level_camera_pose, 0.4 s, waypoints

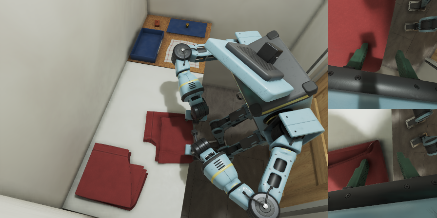R 173 1038 565, -2 96 27, 100 4 -7, 60. L 161 1037 367, -2 97 24, 100 4 -7, 59. Base. Camera 1059, 0 85 52, 100 0 0
R543759391498596527600504493060 L540759342498597524600504493059 B500500500

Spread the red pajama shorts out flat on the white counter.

R543760392499596527600503493060 L540760342499597525600503492059
